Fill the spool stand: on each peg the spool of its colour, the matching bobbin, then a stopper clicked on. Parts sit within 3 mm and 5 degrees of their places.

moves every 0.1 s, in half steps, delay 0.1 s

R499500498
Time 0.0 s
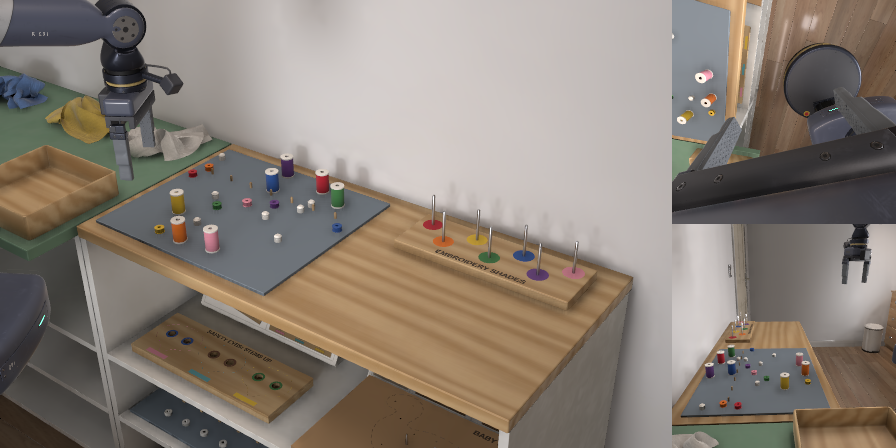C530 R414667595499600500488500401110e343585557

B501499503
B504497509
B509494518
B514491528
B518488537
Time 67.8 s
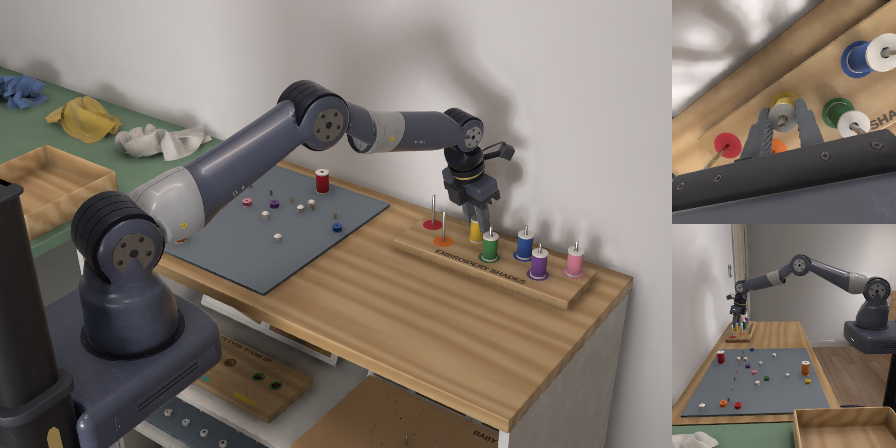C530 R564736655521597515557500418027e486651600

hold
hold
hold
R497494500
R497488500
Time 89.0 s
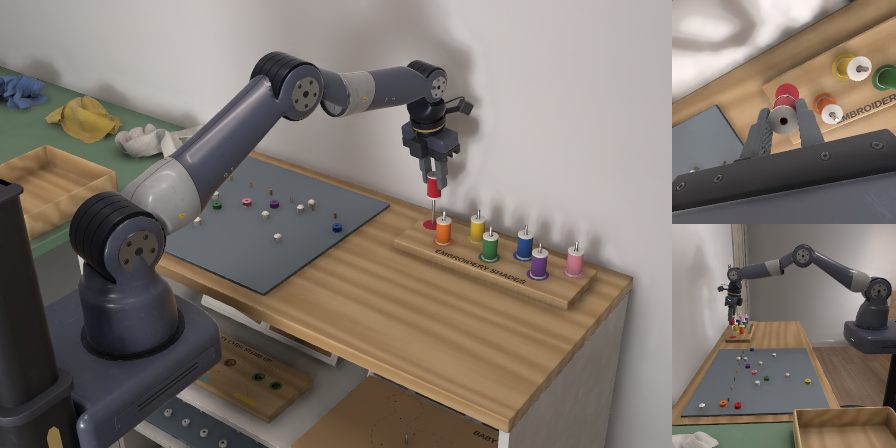C530 R543721670512599512568500426028e476641608

R499534498
R499542498
R499548498
R499544498502500499500
R499536498
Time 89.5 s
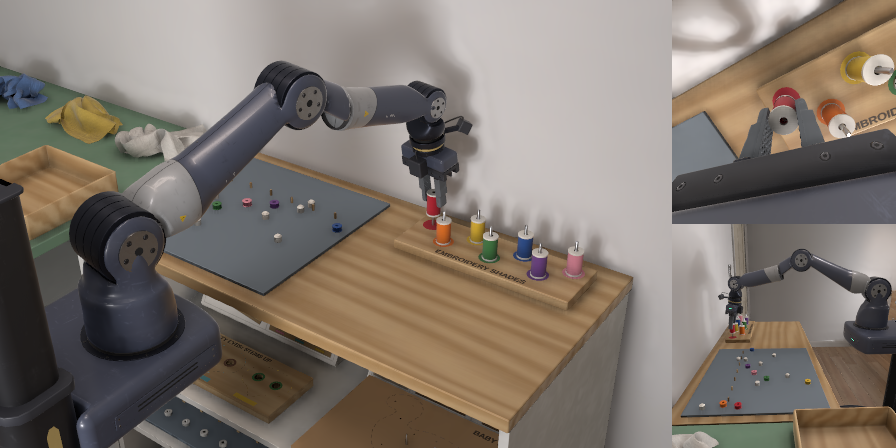C530 R543733670512599512568500426028e478646609

R499524498
R500514497
R500506497
hold
hold
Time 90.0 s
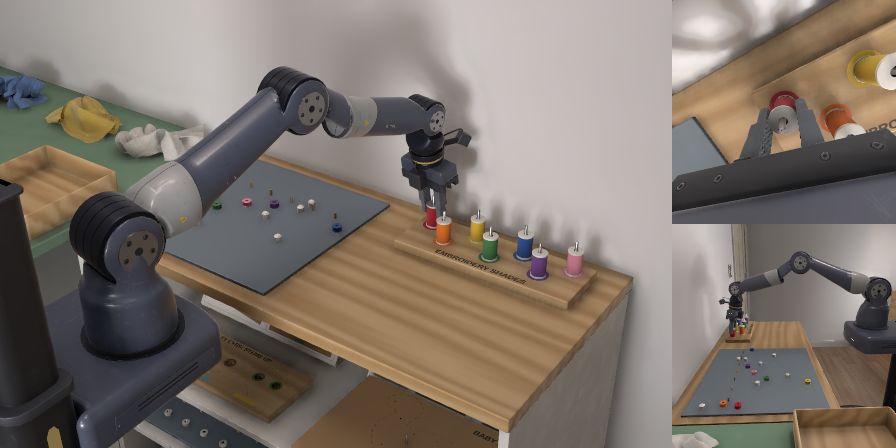C530 R543737670513598512568500426028e478648609

R499498498500500500513
hold
hold
hold
hold
R499492498
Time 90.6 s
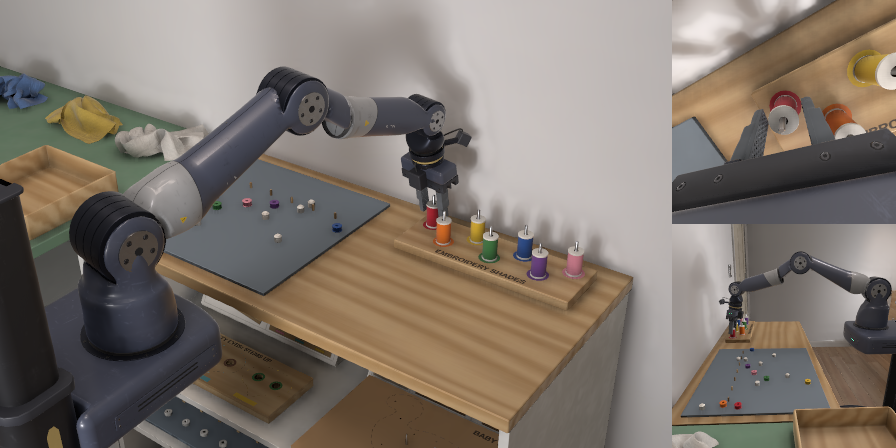C530 R543737670513598512568500426041e478648609

R499484498
R499464498
R494446502
R471434509502498496500
R442440515503496495490
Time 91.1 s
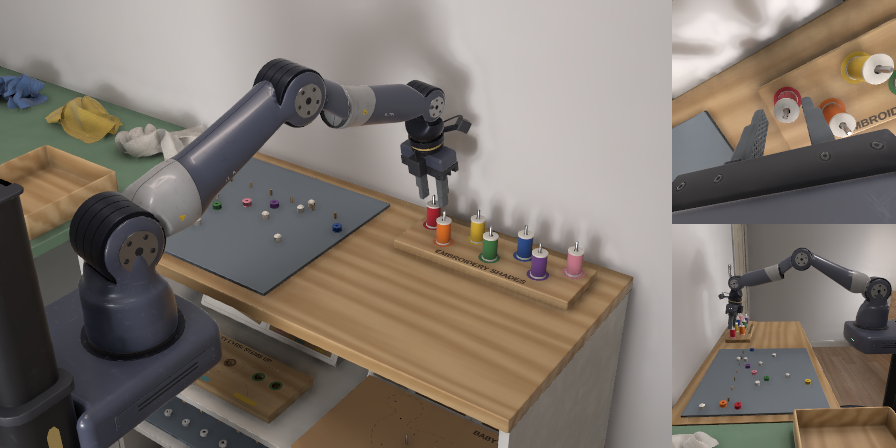C530 R542728671513598512568500427041e477644609

R417452523508496493500
R403470528509494492500
R394484533509494489500
R392494534509494489500
R391500533511492491500
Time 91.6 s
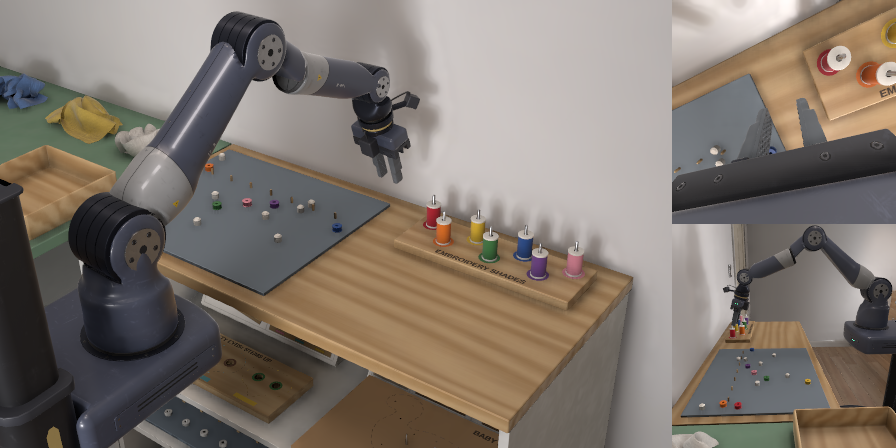C530 R518720678520596520571500430031e462624608

R391504533511492491500
R393508531509494492500
R391512533509494492500
R395514532512494492500
R395518532512492492500
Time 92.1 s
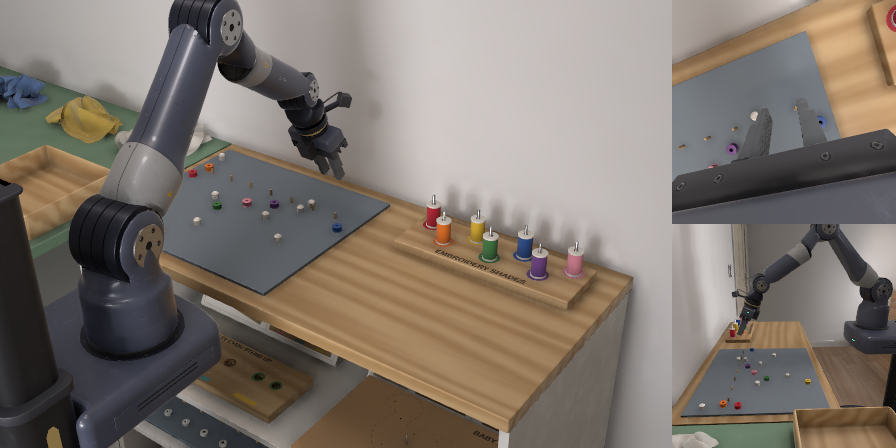C530 R486722688527591531576500435031e443614611

R393522531509492492500
R394524530509494492500
R397528530510494494500
R401532529510494494500
R409536526510494494500
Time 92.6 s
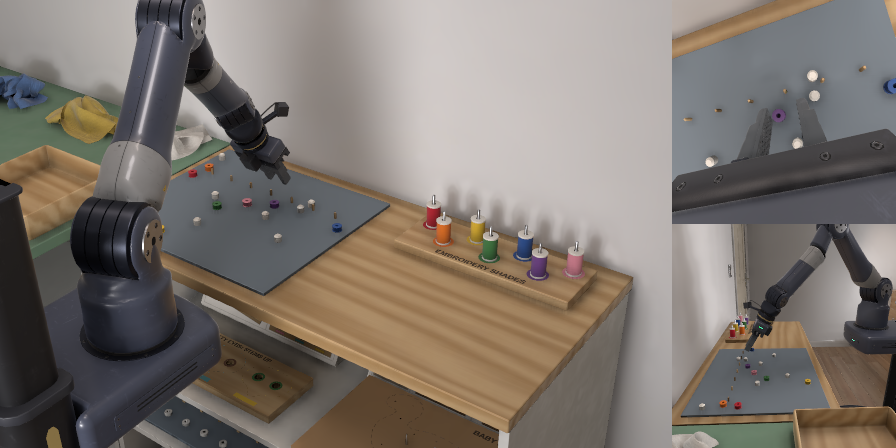C530 R461729695531586540579500439031e431615616

R420538521509494495500
R442536515506496498500
R465532509504498499500
R484520503
R496510498
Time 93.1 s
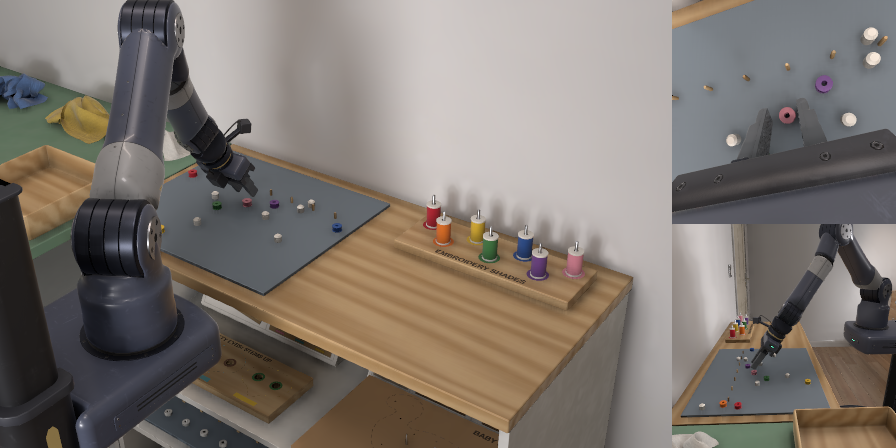C530 R444739700533582547582500442031e421622624

R502502499
hold
hold
R500498497
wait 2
R502498496
hold
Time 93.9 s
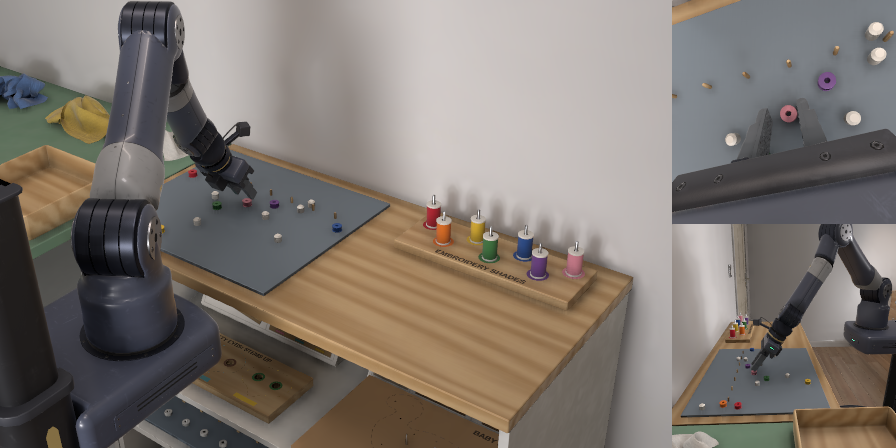C530 R444740700533582547582500442031e421622625

hold
hold
R503506497
R503514497
R503518497
R502518499
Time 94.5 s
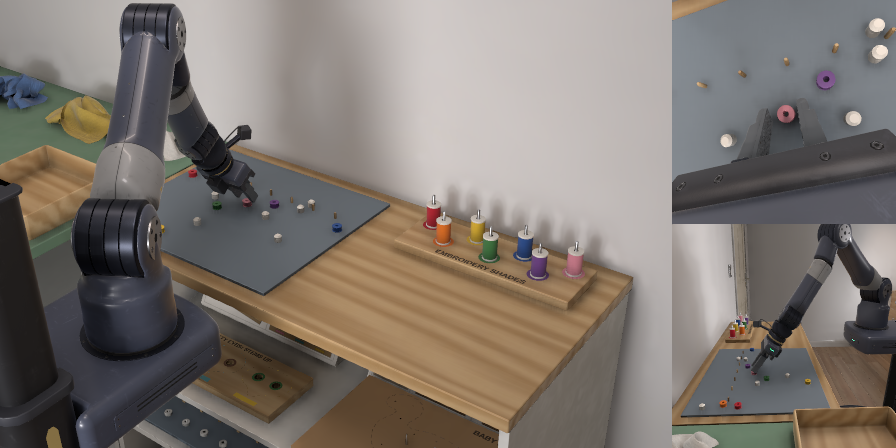C530 R445742700533582547582500442031e422623625

R500514497
R500508497
hold
hold
R500496497500500500484
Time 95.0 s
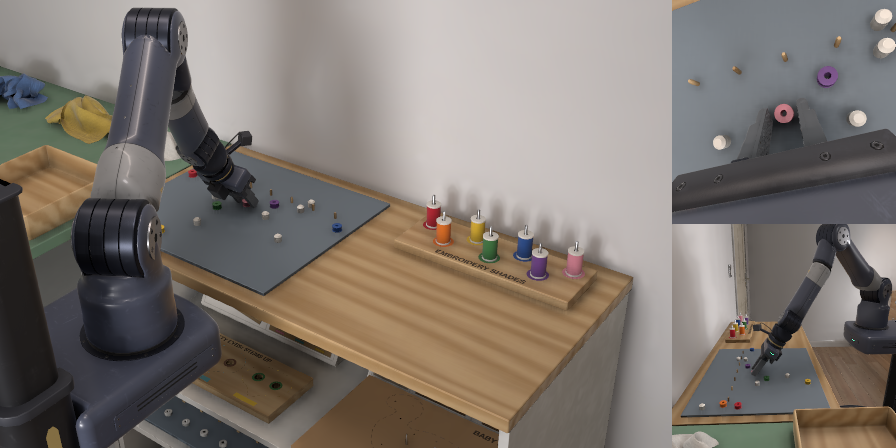C530 R445745700533582547582500442031e422626627

hold
hold
hold
hold
R502494499
R503488497
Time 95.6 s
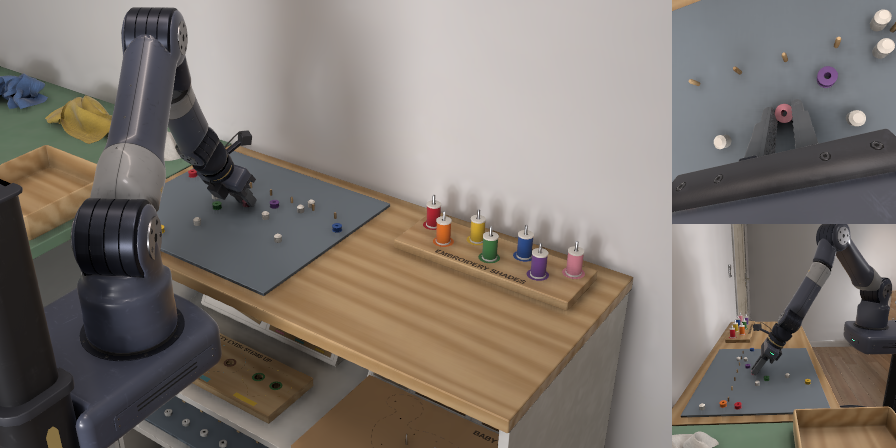C530 R445744700533582547582500442020e422625627

R515474490500502500500
R531464481500504500500
R557462472502506499500
R581464459500508500500
R596468452500510500500
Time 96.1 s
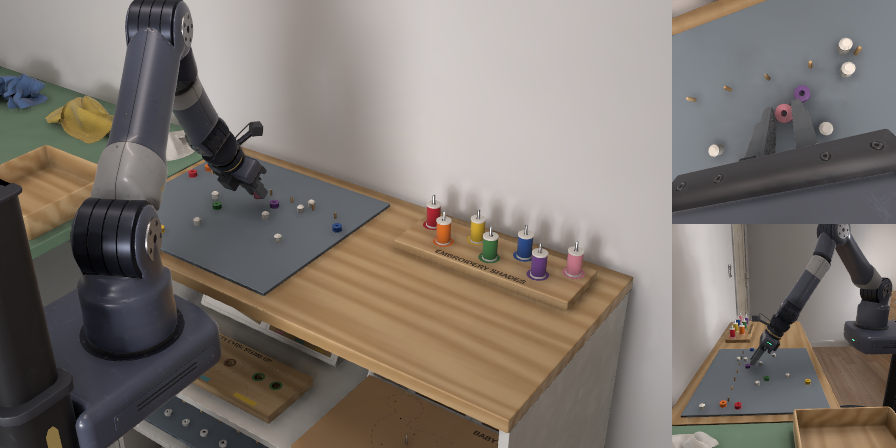C530 R457736695535582545579500439020e428619621

R599472449500512500500
R599474449500512500500
R602476450500510500500
R603478448502510499500
R603478448502512499500
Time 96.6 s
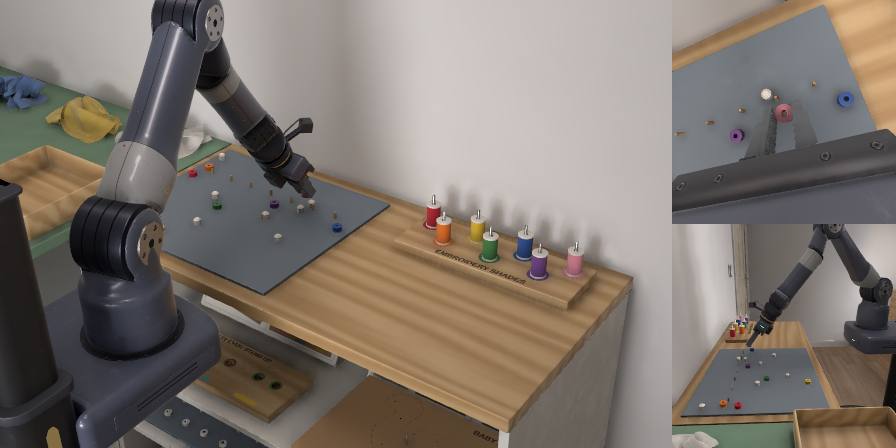C530 R484730682539582542573500431020e441613612

R603480448500512500500
R603480448499512498500
R606480449499512498500
R605482447500512500500
R603484448502510499500
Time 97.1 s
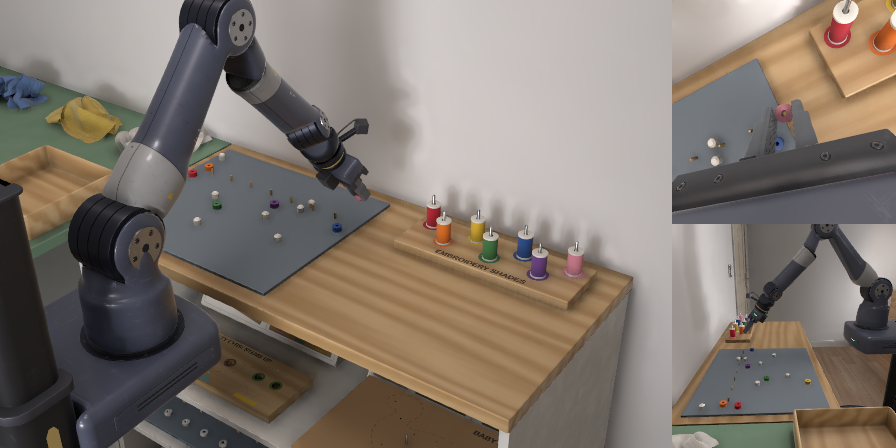C530 R509726670543582538566500425020e451612605

R605484447500510497500
R602484447499512498500
R602484447500512500500
R602486447500512500500
R603486448499510498500
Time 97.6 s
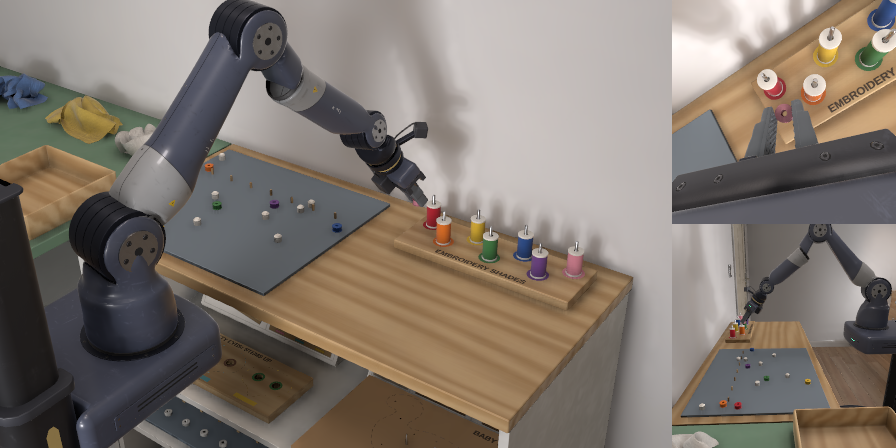C530 R537722656547582533557501418020e464615597

R600488448499510498500
R602488447502512499500
R600490448502512499500
R603488446499512498500
R602490447499512498500
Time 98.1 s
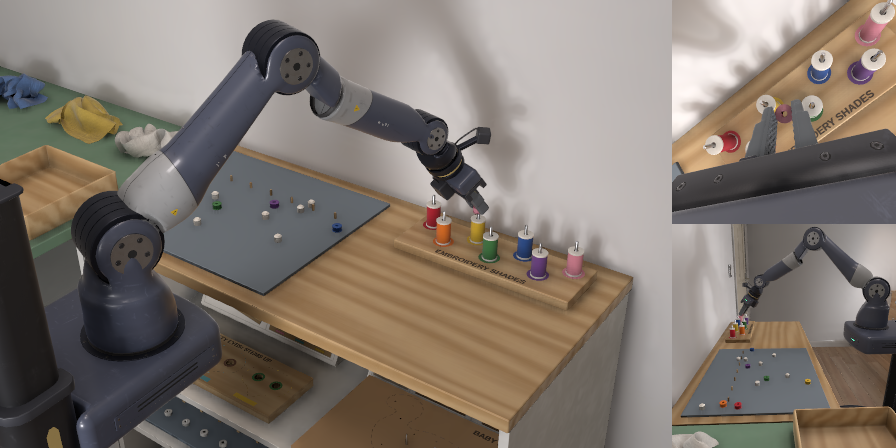C530 R568719642550582527548500412019e478624589

R600492448500512500500
R602494447500512500500
R599494447502510499500
R592498450500510497500
R581500457500510497500
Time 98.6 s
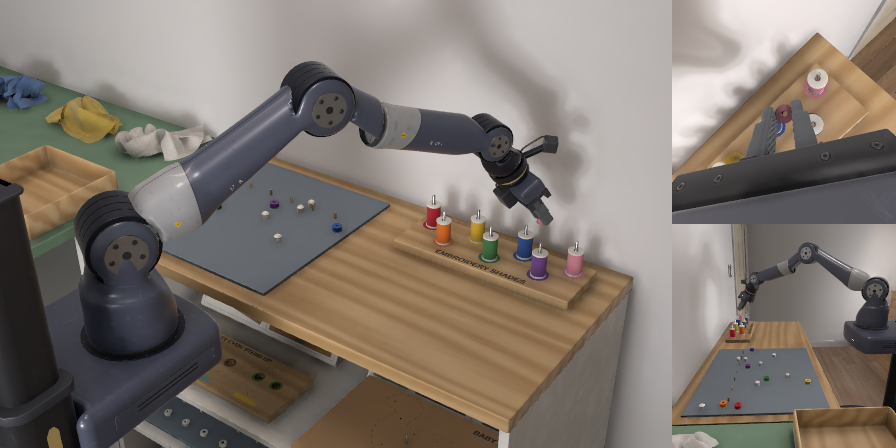C530 R595718628552582522539500408019e492641584

R562504468
R546506477500504500500
R524506488500504500500
R509504495
hold
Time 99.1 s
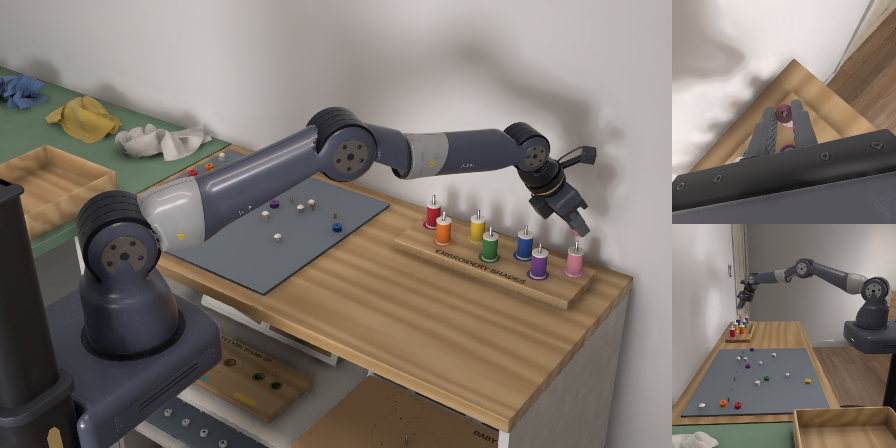C530 R606720623553582520535500406019e497655582

hold
hold
hold
R497498500
R496498501
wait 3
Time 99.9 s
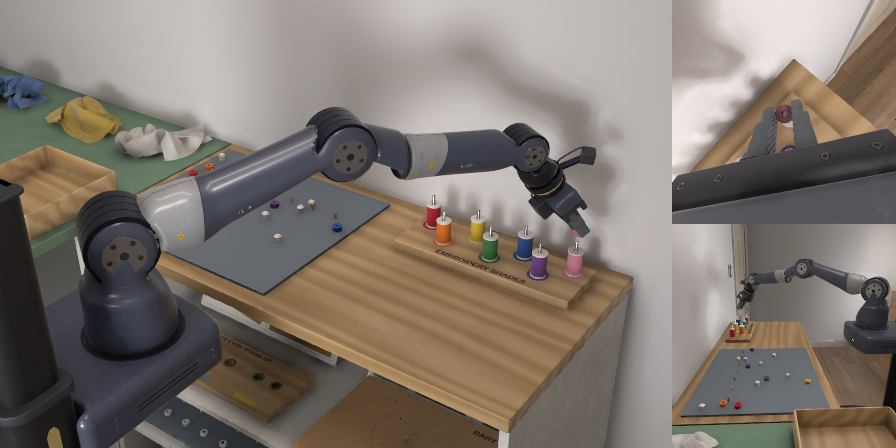C530 R606720623554582520535500406019e497655582

R497506500
R496516498
R496518498
R499514498
R499512498
R499514498
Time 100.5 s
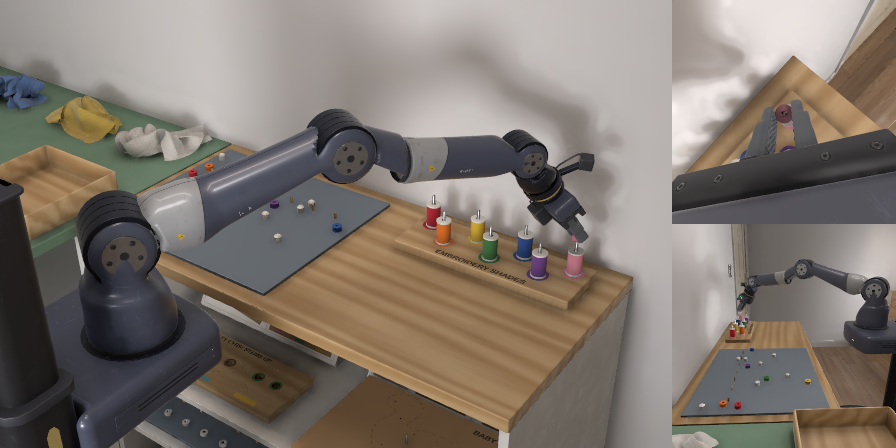C530 R606724623554582520535500406019e497657582

R497516500
R497518500
R497514500
R499510498
R499504498
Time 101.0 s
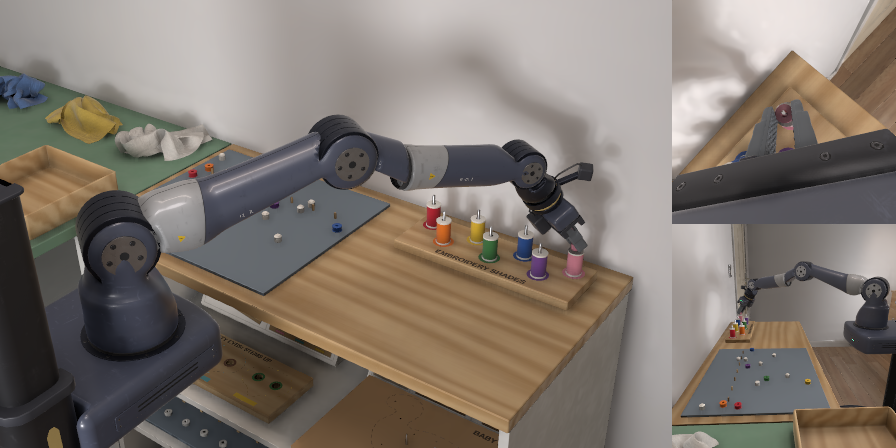C530 R606729623554582520535500406019e498659582

hold
hold
R497498500500500500512
hold
hold
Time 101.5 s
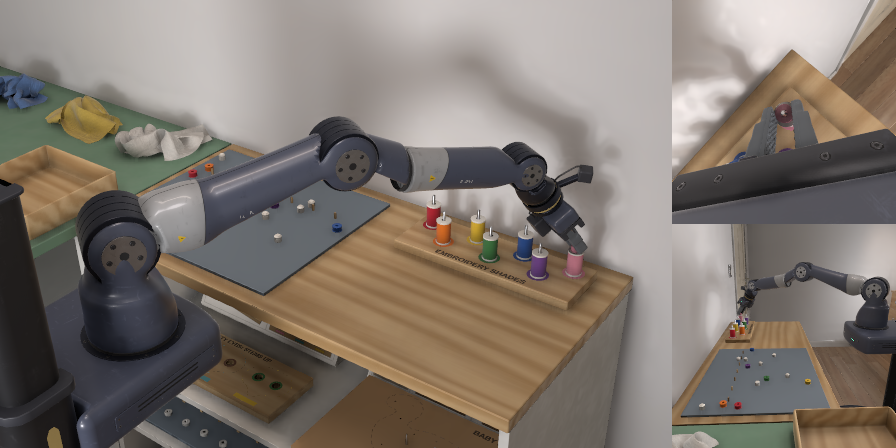C530 R606729623553582520535500406024e498659582

hold
R499496498
R499490498
R493478501
R484464506500498500500
R463458518500492500500
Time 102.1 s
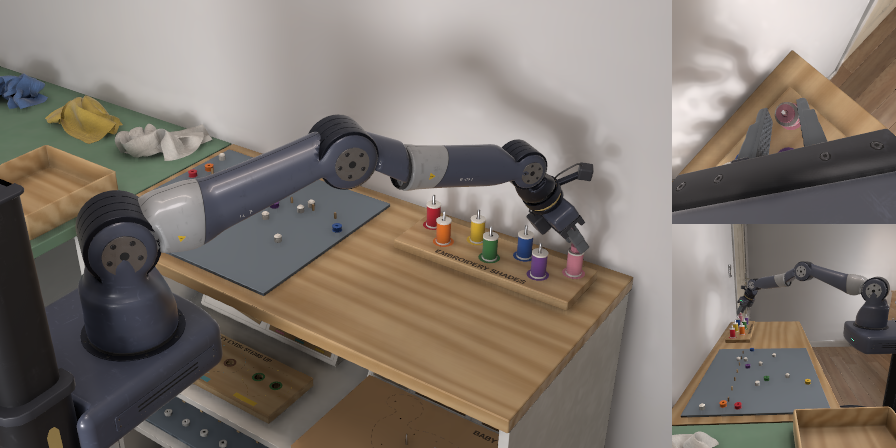C530 R605727624553582520535500406031e498657582

R436466533500488503500
R414476547498484504500
R402486552497482505500
R397492554497482505500
R395496553497482505500
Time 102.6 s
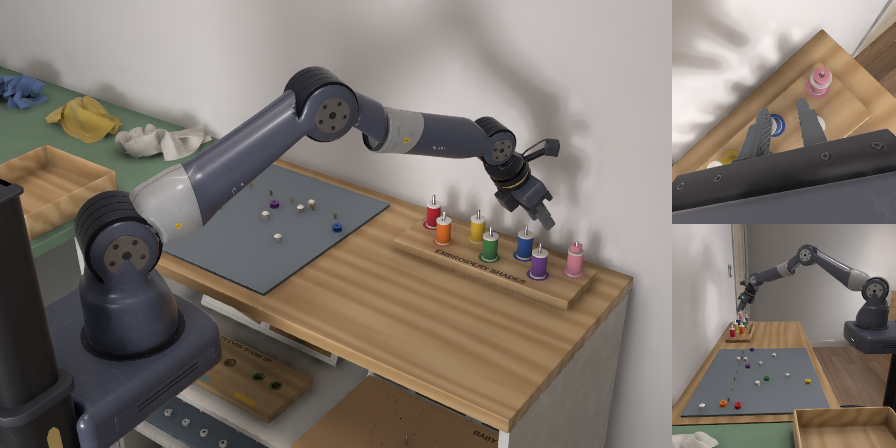C530 R588720633549584525546500411031e489637585

R394500554497482505500
R398502553498482504500
R397504554498480504500
R397506552497480505500
R397508552497482505500
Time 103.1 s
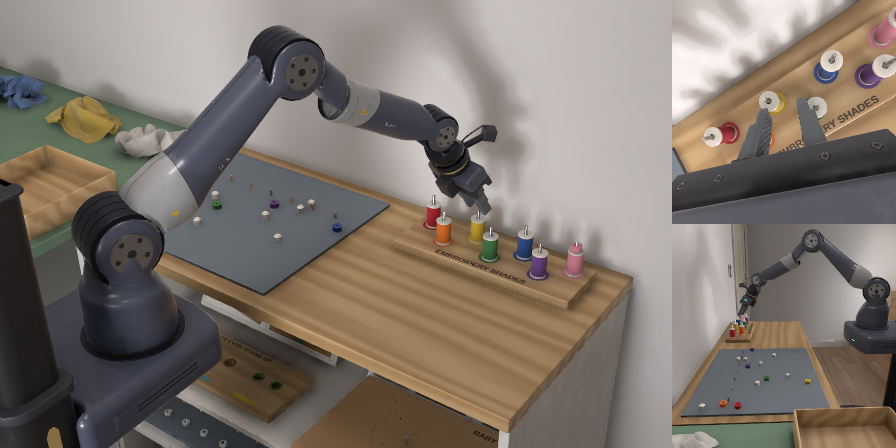C530 R557721649540586531562500421031e474622592

R398508553497482505500
R398508553497482505500
R397510552497482505500
R398512550495482504500
R398512553497480503500
